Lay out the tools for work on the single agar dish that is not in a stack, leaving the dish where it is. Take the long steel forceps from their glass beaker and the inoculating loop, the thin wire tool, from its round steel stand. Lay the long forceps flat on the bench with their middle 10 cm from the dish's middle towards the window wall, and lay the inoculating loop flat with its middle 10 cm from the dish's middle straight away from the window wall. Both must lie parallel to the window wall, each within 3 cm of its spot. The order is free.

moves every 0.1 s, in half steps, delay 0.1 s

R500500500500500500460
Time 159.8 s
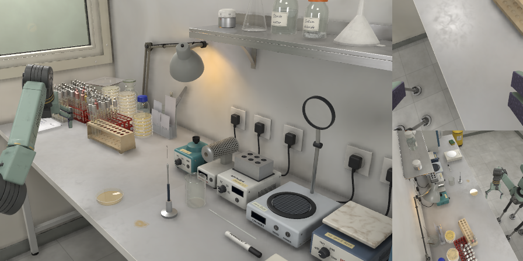C521 R377619570484584552596501529120e377630474

R506500506500502500460
R513500513500506500460
R527498528502512499460
R540498546502518499460
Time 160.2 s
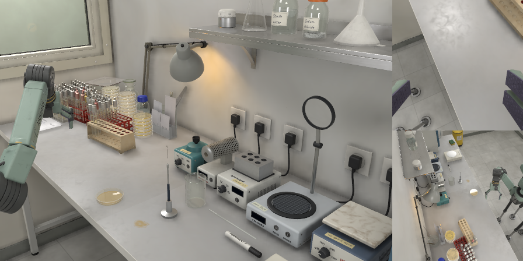C521 R380619573486584553597500524103e378629475

R555498563502524499460
R566496574504528500460
R572496580506530499465
R575496581508532498500
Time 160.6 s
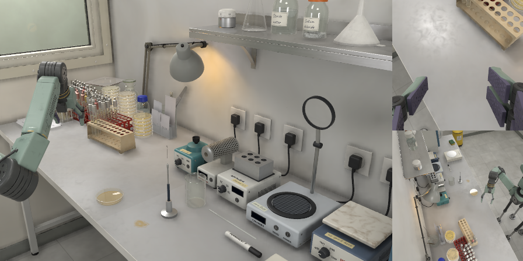C521 R395618591499582557600500502062e385621482

R575496581509534499500
R573496582512534500500
R573496582512532500500
R573494582514532501500
